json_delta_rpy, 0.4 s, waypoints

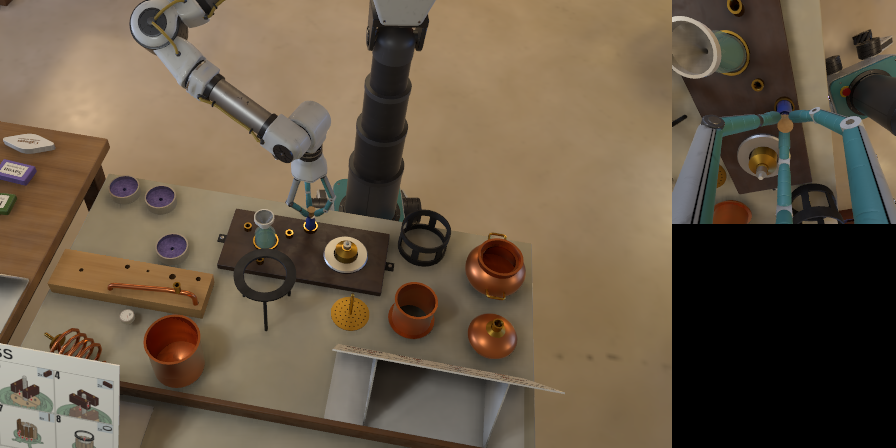R 310 -211 92, -1 4 -100, -58 81 3, 14, tips 0 -11 198, 11 7 199, -14 9 199. Base. Camera 1339 -270 1365, -61 7 -79, 5 100 6

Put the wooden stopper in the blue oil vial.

{"arm": {"position": {"x": 0.4, "y": -0.6, "z": -12.4}, "rotation": {"roll": 0.0, "pitch": -0.1, "yaw": 0.0}, "grip": 0.00, "thumb": {"thumb_x": 0.0, "thumb_y": 7.1, "thumb_z": -2.8}, "index": {"index_x": -14.2, "index_y": -6.6, "index_z": -5.2}, "middle": {"middle_x": 15.8, "middle_y": -6.4, "middle_z": -5.2}}, "base": {"forward": 0.0, "left": -0.1, "turn_left": 0.0}}
